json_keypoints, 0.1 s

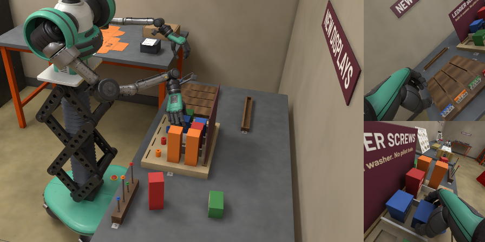R 529 -47 883, 39 1 -92, 2 -100 -1, 50, tips 15 13 124, 21 78 126, 4 78 125, -14 78 122, -28 74 109. L 398 438 981, 24 -5 -97, -95 20 -24, 28, tips 15 -25 124, 21 -68 125, 4 -68 125, -12 -69 122, -28 -71 110. Base. Camera 765 -1382 1804, -15 82 -56, 97 22 5
{"right": {"points": [482.8, -48.2, 994.0, 528.7, -11.6, 883.6, 529.9, -81.6, 883.1], "thumb": [14.8, 13.2, 124.5], "index": [20.8, 78.2, 125.6], "middle": [3.9, 78.3, 125.3], "ring": [-13.8, 77.6, 121.8], "little": [-28.0, 73.6, 109.1]}, "left": {"points": [369.1, 444.0, 1097.4, 375.0, 442.8, 975.1, 420.6, 432.9, 986.9], "thumb": [15.0, -25.0, 124.1], "index": [20.9, -68.2, 125.4], "middle": [4.2, -68.0, 125.4], "ring": [-12.3, -68.6, 122.0], "little": [-27.8, -70.7, 109.6]}, "base": [0.0, 0.0, 0.000]}

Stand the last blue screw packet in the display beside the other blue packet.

{"right": {"points": [482.7, -48.1, 994.3, 528.6, -8.3, 884.1, 529.9, -84.1, 883.4], "thumb": [14.7, 9.7, 124.5], "index": [20.7, 82.0, 125.5], "middle": [3.9, 82.1, 125.2], "ring": [-13.5, 82.5, 121.8], "little": [-28.1, 78.7, 109.1]}, "left": {"points": [369.0, 443.9, 1097.4, 374.9, 442.7, 975.2, 420.4, 432.8, 987.0], "thumb": [15.5, -25.0, 124.2], "index": [20.9, -68.1, 125.4], "middle": [4.2, -68.1, 125.7], "ring": [-12.3, -68.7, 122.0], "little": [-27.8, -70.9, 109.6]}}
